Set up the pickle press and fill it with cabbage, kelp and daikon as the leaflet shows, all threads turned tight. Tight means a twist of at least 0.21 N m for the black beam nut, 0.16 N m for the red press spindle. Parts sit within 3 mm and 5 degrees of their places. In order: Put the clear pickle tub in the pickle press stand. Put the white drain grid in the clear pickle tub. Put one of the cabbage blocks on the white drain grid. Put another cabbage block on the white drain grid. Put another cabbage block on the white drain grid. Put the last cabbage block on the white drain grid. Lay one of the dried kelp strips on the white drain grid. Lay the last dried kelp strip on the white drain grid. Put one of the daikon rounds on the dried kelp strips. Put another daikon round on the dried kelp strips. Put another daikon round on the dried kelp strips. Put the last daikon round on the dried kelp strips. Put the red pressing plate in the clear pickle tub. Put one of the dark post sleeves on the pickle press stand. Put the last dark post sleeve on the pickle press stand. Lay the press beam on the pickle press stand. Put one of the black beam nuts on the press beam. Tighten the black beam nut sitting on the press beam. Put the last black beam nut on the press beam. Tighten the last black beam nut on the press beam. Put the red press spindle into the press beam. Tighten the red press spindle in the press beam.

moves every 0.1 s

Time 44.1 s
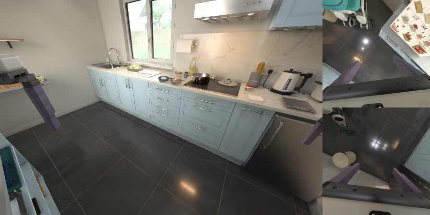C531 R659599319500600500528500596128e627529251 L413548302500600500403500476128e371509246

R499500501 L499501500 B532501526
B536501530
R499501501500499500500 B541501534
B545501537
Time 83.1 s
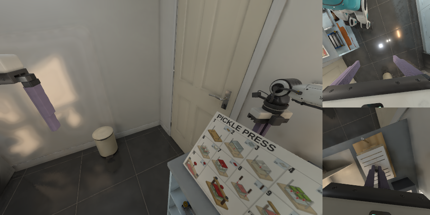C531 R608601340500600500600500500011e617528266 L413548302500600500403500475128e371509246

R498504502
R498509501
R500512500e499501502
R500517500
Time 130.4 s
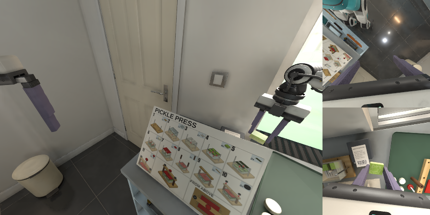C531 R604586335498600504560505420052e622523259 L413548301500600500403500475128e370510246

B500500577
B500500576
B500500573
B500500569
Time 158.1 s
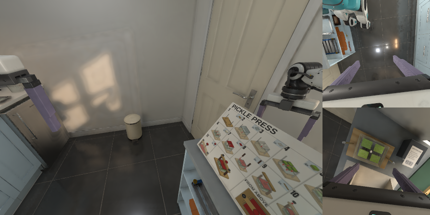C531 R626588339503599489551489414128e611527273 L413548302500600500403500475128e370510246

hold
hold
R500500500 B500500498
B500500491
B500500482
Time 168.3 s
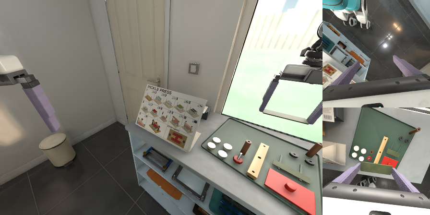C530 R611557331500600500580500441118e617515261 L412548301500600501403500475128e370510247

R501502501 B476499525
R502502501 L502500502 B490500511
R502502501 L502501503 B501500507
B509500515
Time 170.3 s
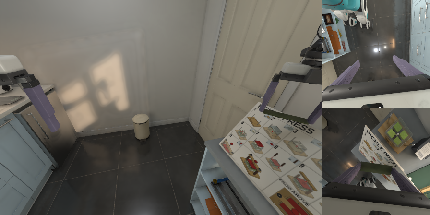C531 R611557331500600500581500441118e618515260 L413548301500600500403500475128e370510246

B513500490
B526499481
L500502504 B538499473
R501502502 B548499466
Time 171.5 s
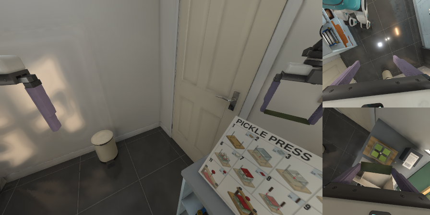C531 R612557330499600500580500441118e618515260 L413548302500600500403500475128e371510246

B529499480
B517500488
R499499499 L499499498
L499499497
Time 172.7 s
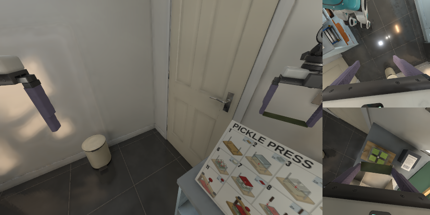C531 R613561331500600500579500438118e619517260 L413548302500600500403500475128e370510246

R508539504500508500500
R509543504500509500500
R510545504500509500500
R511545504500508500500
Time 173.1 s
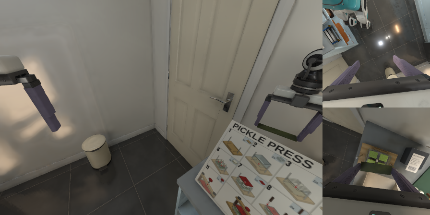C531 R616580333500600499570500429118e622525259 L413548302500600500403500475128e370510246

R510545504501508500500
R509543504501509499500
R508538504500508499500
R507529503500506500500
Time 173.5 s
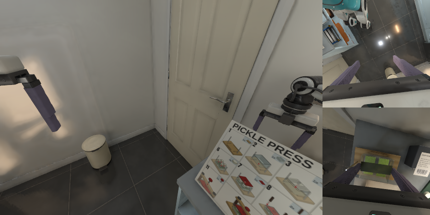C531 R621599334500600499560499420118e623532260 L413548302500600500403500475128e370510247

R504519502
R502509501501502500500
hold
hold
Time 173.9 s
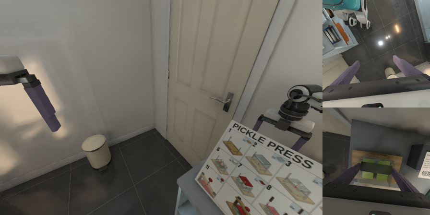C531 R622604335500600500557500418118e623534260 L413548302500600500403500475128e370510247

hold
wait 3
R500502500
R500505499500499500500e500498500
R500509499
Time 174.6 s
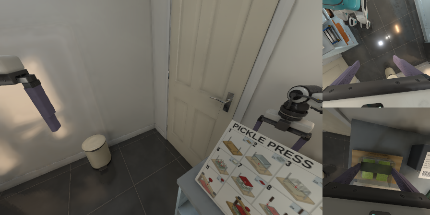C531 R622605335500600500558500419118e623533260 L413548302500600500403500475128e370510247

R500511500
R500516500
R500520500
R500518500
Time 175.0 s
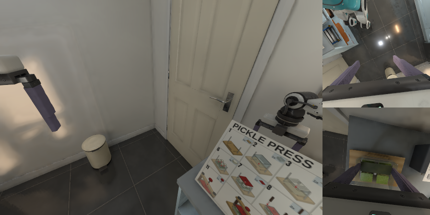C531 R622612335500600500558500419118e623535260 L413548302500600500403500475128e370510247

R500513500
R500507500
R500503500500500500510
R500500500500500500503
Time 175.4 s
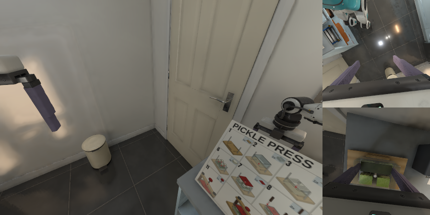C531 R622615335500600500558500419118e623537260 L413548302500600500403500475128e370510247

hold
R500497500
R500494500
R500495500
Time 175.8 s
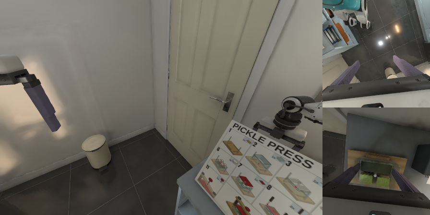C531 R622614335500600500558500419121e623536260 L413548302500600500403500475128e370510247

hold
hold
R500500500500500500497
R500500500500500500496
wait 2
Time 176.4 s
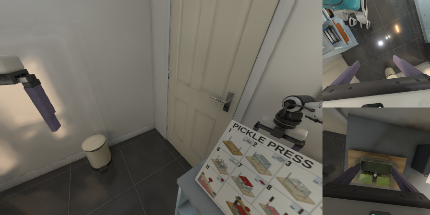C531 R622614335500600500558500419117e623536260 L413548302500600500403500475128e370510247

hold
hold
R500493500
R500486500
R500480500
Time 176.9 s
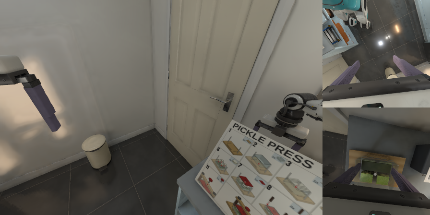C531 R622611335500600500558500419117e623535260 L413548302500600500403500475128e370510247

R501478499499499500500
R507483497499493500500
R513490495500488500511
R514495495500488500500
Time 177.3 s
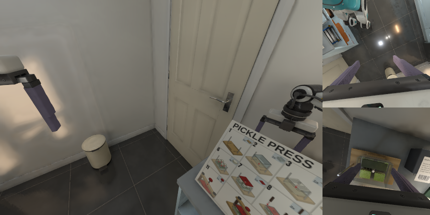C531 R625603333500600500566500425117e624533259 L413548302500600500403500475128e371510246

R510497496500491500500
R505498498500495500500
hold
hold
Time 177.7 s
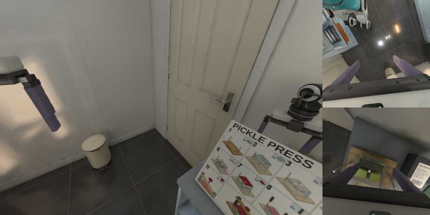C531 R627602332500600500572500431128e624533258 L413548302500600500403500475128e370510247

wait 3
B500500498
B500500490
B500500479
B500500468
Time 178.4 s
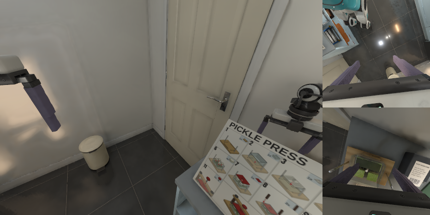C531 R627602332500600500572500431128e624533258 L413548302500600500403500475128e371510247

R501500499 B500500458
R501500499 L501500501 B500500448
B500500440
B500500434
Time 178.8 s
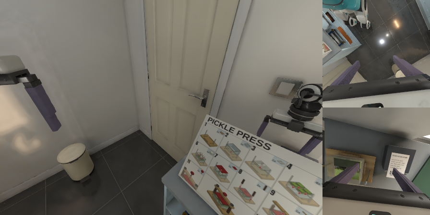C531 R628602332500600500572500431128e625533257 L413548302500600500403500475128e371510247

R501500499 L501500500 B500500429
B500500425
B500500423
B500500423
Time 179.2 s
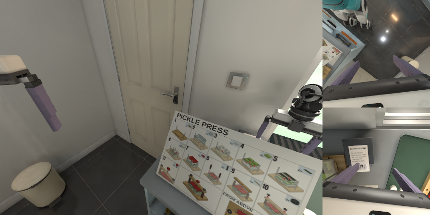C531 R628602332500600500572500431128e625533257 L413548302500600500403500475128e371510247

B500500424
B500500426
B500500430
B500500436
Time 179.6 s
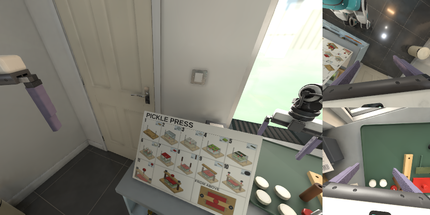C531 R628602332500600500572500431128e625533257 L413548302500600500403500475128e371510247

B500500444
R499500500 B500500452
R499500501 L499500500 B500500461
B500500471
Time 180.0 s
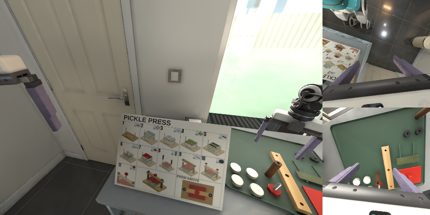C531 R628602332500600500572500431128e624533257 L413548302500600500403500475128e371510247

R499500501 L499500499 B500500483
R498500501 B500500493
hold
L499500500
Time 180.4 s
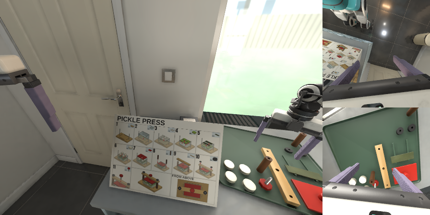C531 R627602333500600500572500431128e624533258 L413548302500600500403500475128e371510247

hold
hold
R508504496500497500500
R517509492500494500500
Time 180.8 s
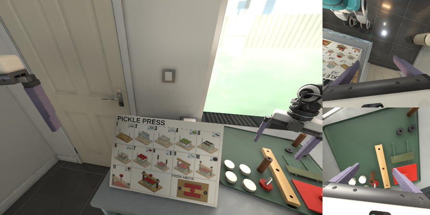C531 R628603332500600500574500432128e625533257 L413548302500600500403500475128e370510246

R528515488500492500500
R535519485500489500500
R539520482500487500500
R540521481500487500500
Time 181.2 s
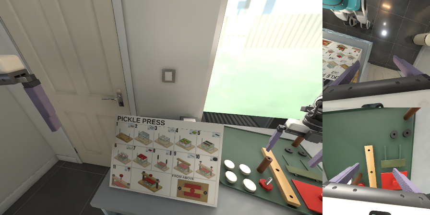C531 R643611325500600499583500445128e627537252 L413548302500600500403500475128e370510246

R539521483501487500500
R534520485501488499500
R526516489500491499500
R516512493500494499500
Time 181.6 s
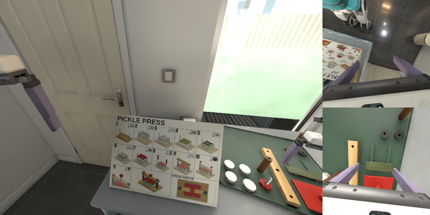C531 R657619318500600500592500460128e629541250 L413548302500600500403500475128e370510247

R507506497
R502502499
R500500500500500500500
hold
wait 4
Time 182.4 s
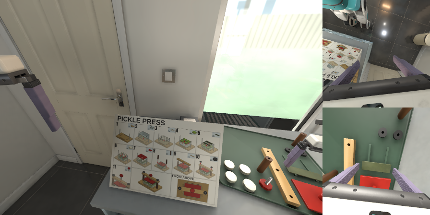C531 R659621318500600500593500462128e629541250 L413548302500600500403500475128e370510247

R500504500
R500508500499499500500
R500511499
R500511499
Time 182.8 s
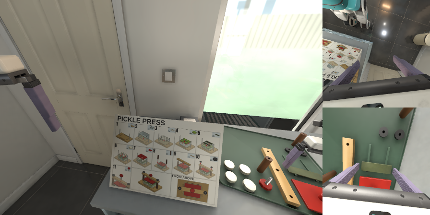C531 R659624318500600499593500463128e628542251 L413548302500600500403500475128e370510247

hold
R500502500
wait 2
R500500500500500500497
R501500500500500500496
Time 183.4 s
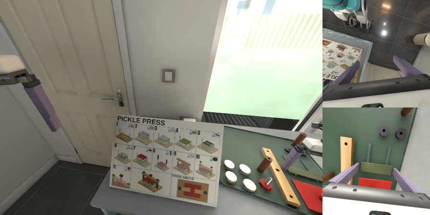C531 R659626317500600499593500463128e628543251 L413548302500600500403500475128e370510247

hold
R500500500500500500497
hold
R500500500500500500497
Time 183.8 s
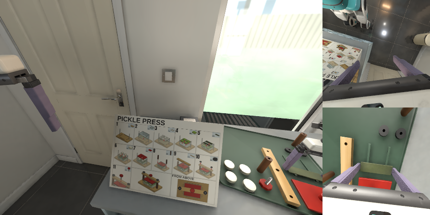C531 R659626317500600499593500463121e628543251 L413548302500600500403500475128e370510247

hold
hold
hold
hold
R500495500500500500497
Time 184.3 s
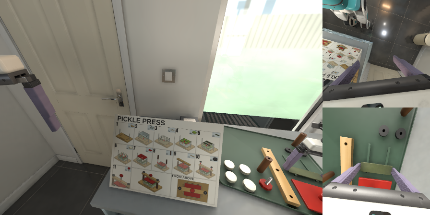C531 R659625317500600499593500463119e628543251 L413548302500600500403500475128e370510247

R498489501500500500496
R490477503500503500508
R479466507500505500500
R471463510500506500500
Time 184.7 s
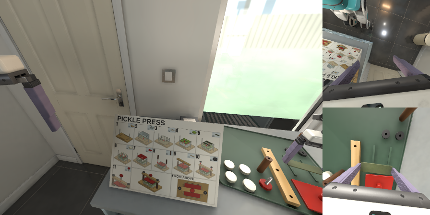C531 R653614320500600500591500458117e629540249 L413548302500600500403500475128e370510247

R466464511500507501500
R463466511500507501500e498485503
R462467512500507501500
R462468512500506500500
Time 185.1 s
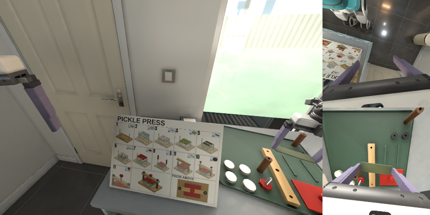C531 R637599325500600500586500449118e628534250 L413548302500600500403500475128e370510247

R465470512499506500500
R472476509499505501500
R481484506500503501500
R491492503
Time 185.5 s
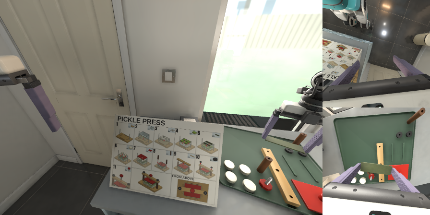C531 R626590329500600500583500444118e626530254 L413548302500600500403500475128e370510247

R497498501500501500500
hold
hold
B500500501
B500500507
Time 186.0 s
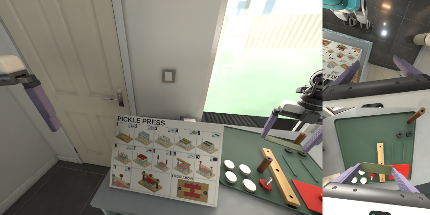C531 R626590329500600500582500443118e626530254 L413548302500600500403500475128e370510247

B500500517
B500500530
R499500501 L499500499 B500500542
B500500552
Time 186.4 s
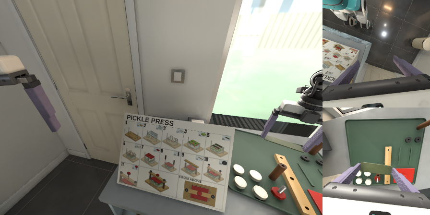C531 R626590329500600500582500443118e626530254 L413548301500600500403500475128e370510246

B500500560
R499499500500499500500 L499500500 B500500567
B500500572
R499500501 B500500575
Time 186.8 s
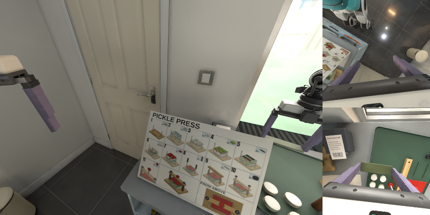C531 R626590329500600499583500444118e625530255 L412548301500600500403500475128e370510246

B500500575
R500500500 L500500499 B500500574
B500500571
L500500500 B500500565
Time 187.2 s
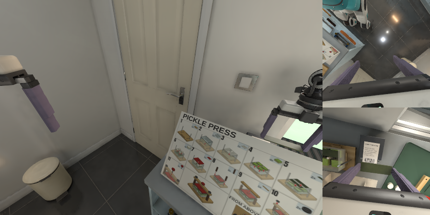C531 R625590329500600499583500444118e625530255 L412548301500600500403500475128e370510246

B500500557
B500500548
R501500499 L501500500 B500500538
B500500526
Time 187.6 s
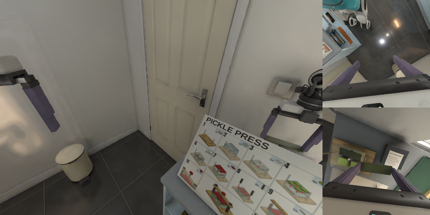C531 R626590329500600499583500444118e626530255 L412548301500600500403500475128e370510246

L501500500 B500500513
R502500499501501500500 L501500501
hold
hold
